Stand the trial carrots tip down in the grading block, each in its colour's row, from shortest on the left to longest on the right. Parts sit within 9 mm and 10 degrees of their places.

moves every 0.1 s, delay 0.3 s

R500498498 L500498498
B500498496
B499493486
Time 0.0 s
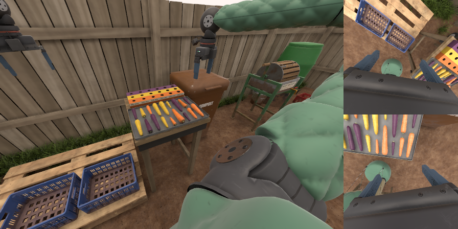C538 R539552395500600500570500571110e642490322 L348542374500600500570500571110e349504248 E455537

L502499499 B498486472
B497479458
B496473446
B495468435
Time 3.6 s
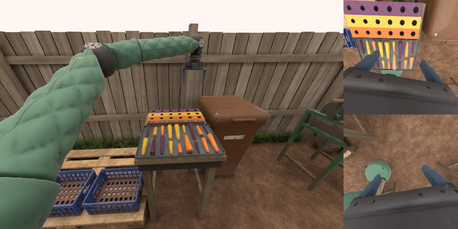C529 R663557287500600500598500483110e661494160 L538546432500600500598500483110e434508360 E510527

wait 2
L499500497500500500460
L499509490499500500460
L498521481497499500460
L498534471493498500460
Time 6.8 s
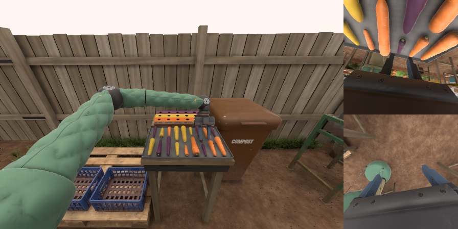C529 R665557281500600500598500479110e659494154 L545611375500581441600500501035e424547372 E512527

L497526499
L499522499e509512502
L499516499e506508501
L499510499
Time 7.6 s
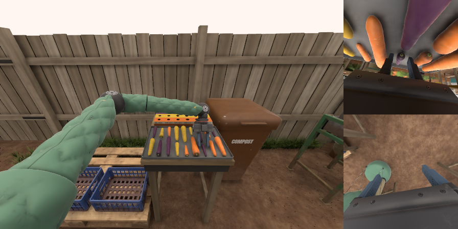C529 R665557281500600500598500479110e659494154 L545624374500580441600500500038e425553373 E512527

L499498499500500500495
hold
L499498499500500500495
hold
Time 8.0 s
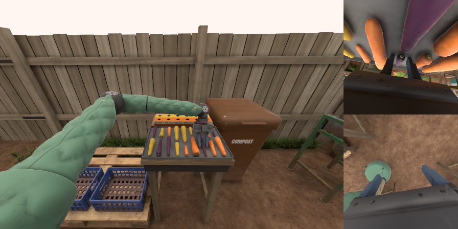C529 R665557281500600500598500479110e659494154 L545624375500581441600500500033e425553373 E512527

L499499499500500500495
hold
L499499499500500500495
hold
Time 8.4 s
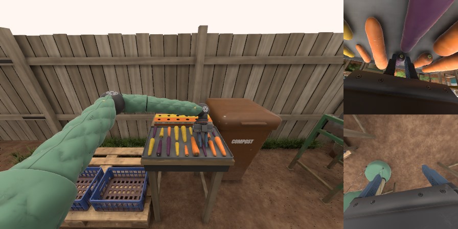C529 R665557281500600500598500479110e659494154 L545624375500581441600500500023e425553373 E512527

L499499499500500500495
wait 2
L497486502503500499500
L494474506507500499500
L489465514512500500500
L483467521516500500500e490467495
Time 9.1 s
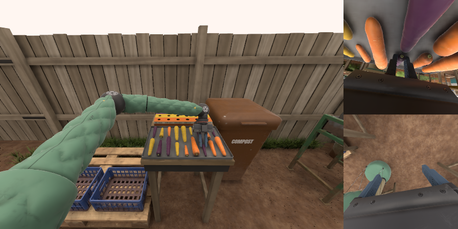C529 R665557281500600500598500479110e659494154 L545624375499581441600500500019e426554373 E512527

L477469530519500500500e485465493
L473473535520500500500e482469492
L469476541520500500500e478475491
L467480543518500500500e478480491
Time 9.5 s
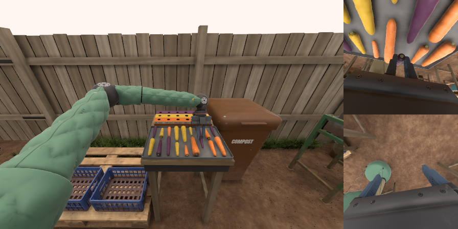C529 R665557281500600500598500479110e659494154 L540611381500590456600500500019e420543371 E512527

L465483544517500500500e478483491
L464484545517500500500
L464486545517500500500
L464489545517500500500
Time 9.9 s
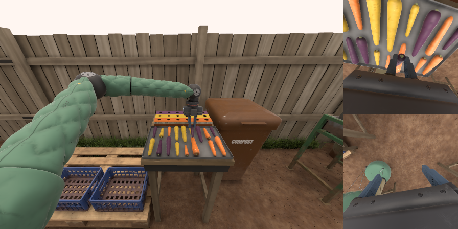C529 R665557281500600500598500479110e659494154 L528603398500598482600500500019e410532367 E512527

L464490547517500500500
L463491546516500500500e482496493
L464492545516500500500e484496493
L464492545516500500500
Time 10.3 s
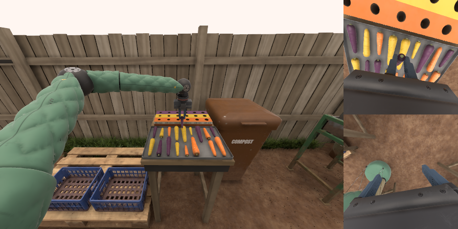C529 R665557281500600500598500479110e659495154 L513598417500600505600500500019e400527363 E512527

L464493545517500500500
L464494545517500500500
L464494545518500500500
L465495545519500500500e486505495
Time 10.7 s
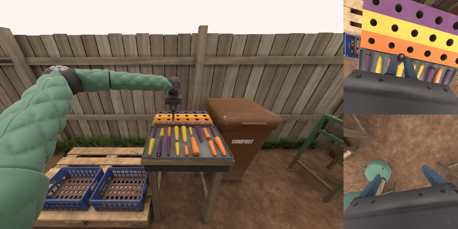C529 R665557281500600500598500479110e659495154 L499595436500596527600500500019e391525359 E512527

L466495543520500500500e486505495
L469495539520500500500
L474496533520500500500
L478496528519500500500
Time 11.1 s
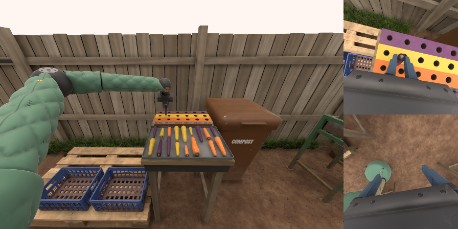C529 R665557281500600500598500479110e659495154 L485593455500586550600500500019e383526356 E512527

L485496519516500499500
L490497512512500499500
L496499505507500500500
L498498501
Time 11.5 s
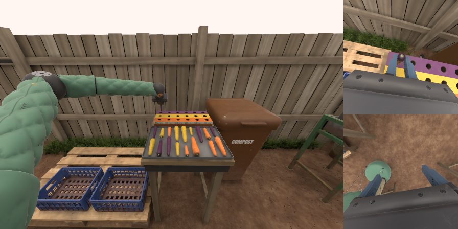C529 R666557281500600500598500479110e660495154 L475592468500570571600501500019e377529354 E512527

L499498499
hold
hold
hold
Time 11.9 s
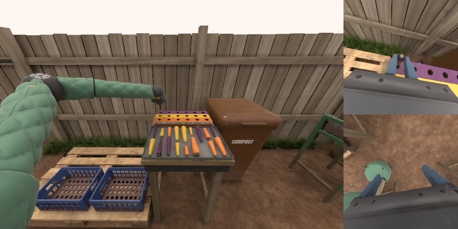C529 R666557281500600500598500479110e660495154 L474592471500564577600501500019e375531353 E512527

L500508500
L501518500500500499500
L500527500e507513507
L499528500e506513506
L499525499e506513506
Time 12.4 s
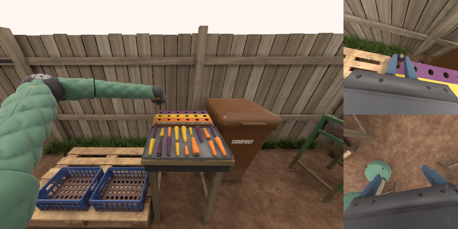C529 R666557281500600500598500479110e660495154 L474596471500564577600500500019e375533354 E512527

L499518499e506512506
L499511499e505506504
L499507499500500500515e505506504
Le504505503
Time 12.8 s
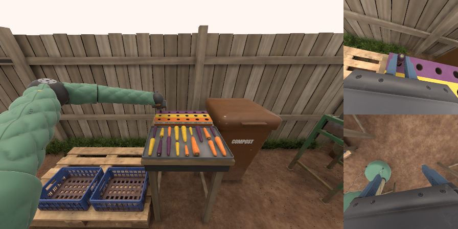C529 R666557281500600500598500479110e660495154 L474605471500564577600500500019e376536355 E512527

L499500499
hold
hold
hold
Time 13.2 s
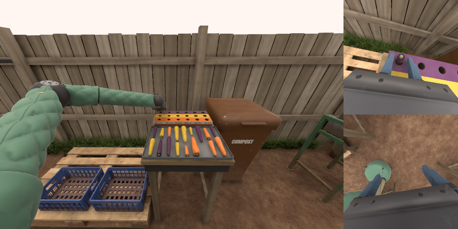C529 R666557281500600500598500479110e660495154 L474608471500564577600500500034e376538356 E512527

L502492491497500500500
L507485483492500500500
L514483478487500500500
L520488476483500500500
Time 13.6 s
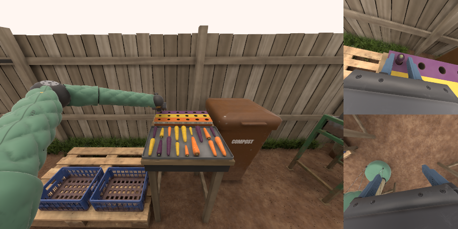C529 R666557281500600500598500479110e660495154 L474608471500564577600500500034e376538356 E512527

L526492476481500500500e525486509
L530495475480500500500
L535497475480500500500
L540498474480500500500
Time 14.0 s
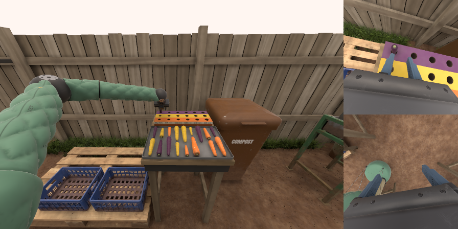C529 R666557281500600500598500479110e660495154 L481602462500578563600500500034e378533356 E512527

L543499474481500500500
L545501474481500500500
L548503474481500500500e549506517
L549504475481500500504e551509516
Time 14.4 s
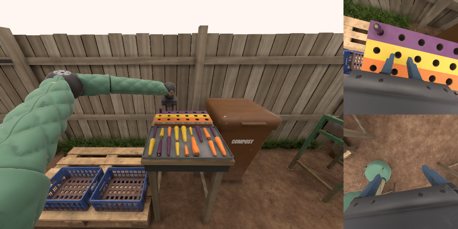C529 R665557281500600500598500479110e659495154 L498602451500593537600500500034e394529362 E512527

L551504475481500500500e554512515
L550505476482500500500e554516514
L549505477482500499500e556518513
L549506477482500499500
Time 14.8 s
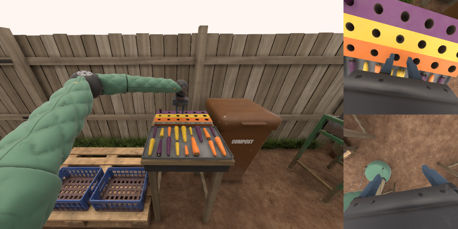C529 R665557281500600500598500479110e659494154 L516604442500599513600500500034e407530366 E512527

L549506477482500500500
L549506478481500500500
L546505479481500500500
L544506480481500500500
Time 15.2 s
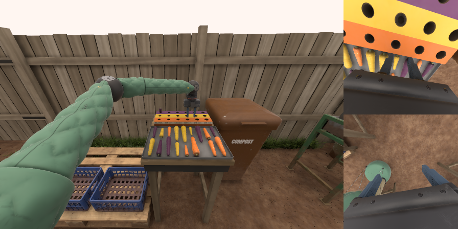C529 R665557281500600500598500479110e659494154 L536606433500599488600500500038e427536371 E512527

L545506480482500500500e566526496
L546507481485500500500
L538505485491500500500
L529504489
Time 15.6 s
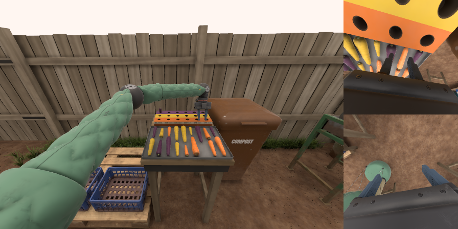C529 R665557281500600500598500479110e659494154 L555609425500592462600500500038e449546372 E512527

L513501495
hold
hold
hold
